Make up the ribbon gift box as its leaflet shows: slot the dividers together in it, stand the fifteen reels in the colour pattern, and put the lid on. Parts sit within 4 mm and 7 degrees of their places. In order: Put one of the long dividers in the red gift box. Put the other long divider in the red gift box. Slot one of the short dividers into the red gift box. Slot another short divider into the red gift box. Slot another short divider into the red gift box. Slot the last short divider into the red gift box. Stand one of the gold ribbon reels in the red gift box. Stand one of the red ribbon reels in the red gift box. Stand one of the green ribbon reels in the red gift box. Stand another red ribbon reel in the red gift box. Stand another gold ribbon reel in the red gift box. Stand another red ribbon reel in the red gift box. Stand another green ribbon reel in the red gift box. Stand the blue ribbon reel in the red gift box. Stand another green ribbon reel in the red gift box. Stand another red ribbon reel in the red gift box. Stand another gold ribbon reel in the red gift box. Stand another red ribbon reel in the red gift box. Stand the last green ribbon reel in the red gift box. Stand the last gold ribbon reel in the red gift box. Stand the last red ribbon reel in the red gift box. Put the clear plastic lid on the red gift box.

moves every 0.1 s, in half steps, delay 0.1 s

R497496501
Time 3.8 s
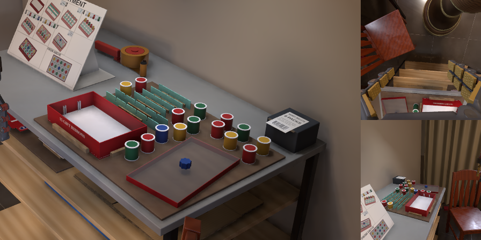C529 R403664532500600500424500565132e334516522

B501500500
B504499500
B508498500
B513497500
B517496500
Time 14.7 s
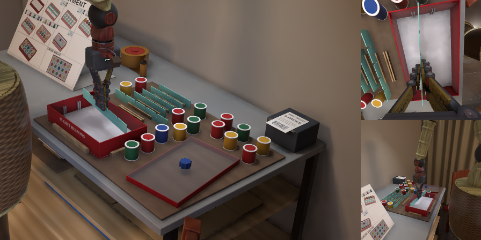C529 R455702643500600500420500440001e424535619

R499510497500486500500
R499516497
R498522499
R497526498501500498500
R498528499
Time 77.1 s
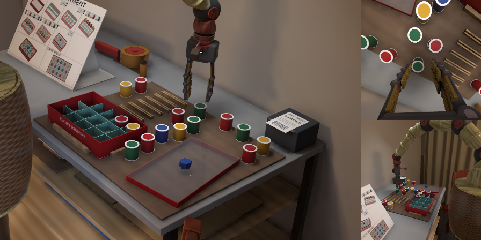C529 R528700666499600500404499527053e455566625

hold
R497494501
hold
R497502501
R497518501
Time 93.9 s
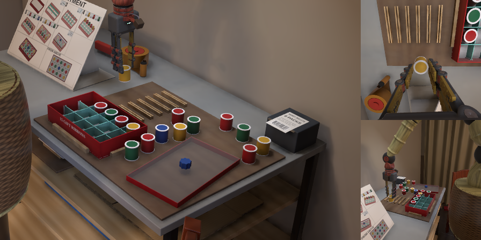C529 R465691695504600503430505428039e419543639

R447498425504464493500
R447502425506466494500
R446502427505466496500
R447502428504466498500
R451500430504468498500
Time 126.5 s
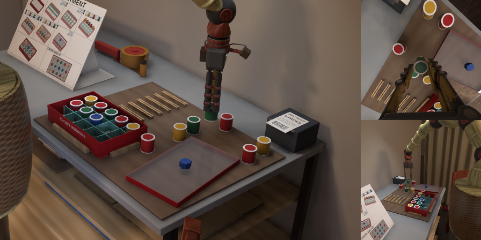C529 R534690634502600500484501401039e454559606

R388498490501496503500
R386498489501494503500
R387498487499494502500
R387500487499496502500
R388500490501496503500
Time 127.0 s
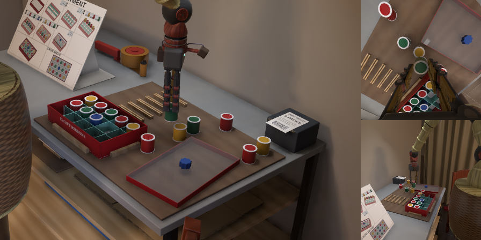C529 R504691631502600501488501401039e439545604

R388500490501494503500
R389498488499494502500
R389498488499496502500
R390500489499496502500
R398500492501496503500
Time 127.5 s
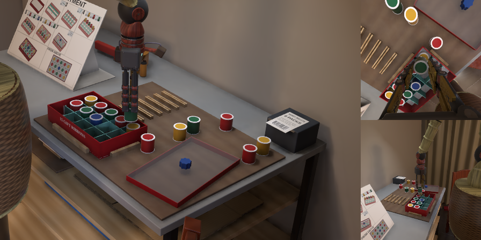C529 R475692628502600501493501400039e423536603

R422500491501496503500
R450498494
R474498497
hold
hold
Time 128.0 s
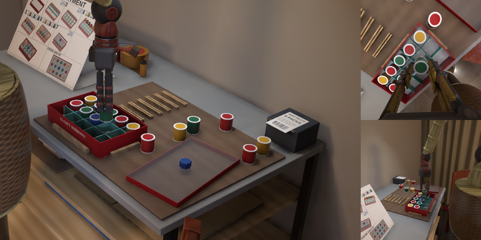C529 R459692627501600501495501400039e415532602

hold
hold
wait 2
R499498497
hold
hold
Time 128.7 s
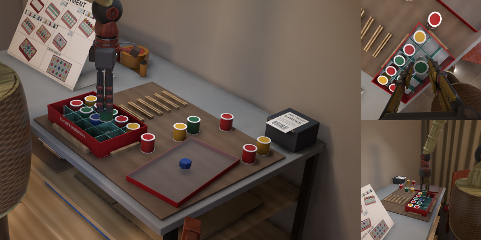C529 R460692627500600501495501400039e415532602

R498498499
hold
R500512500
R500534500
R500552500
R502552501
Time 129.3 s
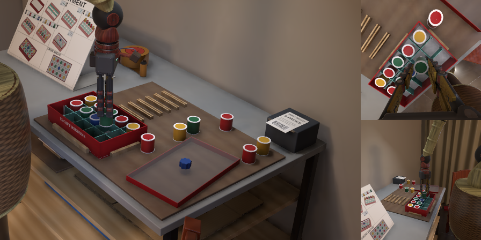C529 R460698627500600500495500400039e418534603

R498542499
R499528497
R498518496501500498510
R497510498501500498505
R498504499
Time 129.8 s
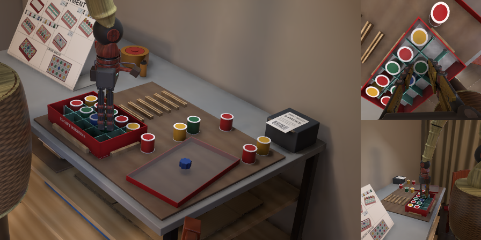C529 R460707627500600501495501400039e424542606

hold
hold
hold
hold
R498496499
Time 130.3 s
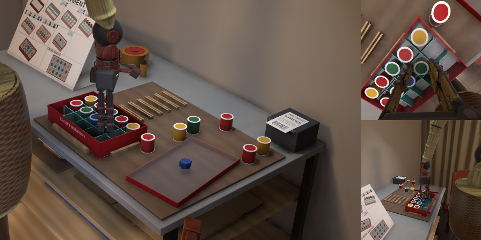C529 R460708627501600501495501400044e424542607

hold
hold
hold
R503470499500502500509
R514446496500506500500
R545446489500520500500
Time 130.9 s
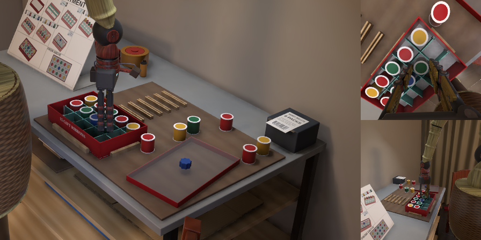C529 R461706627500600501494501400044e423541606

R576468482499532502500
R600486480499536502500
R605496478500538500500
R603498479498538499500
R601498478498538499500
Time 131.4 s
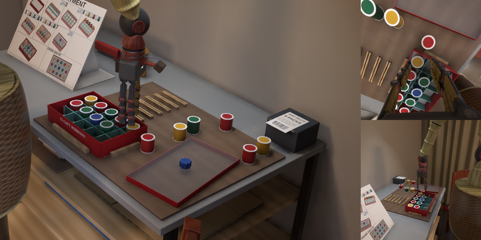C529 R481699623500600501468501405053e430541602

R598498479499538497500
R598498479499538497500
R600496480499538497500
R602498481499538497500
R600498480499538497500
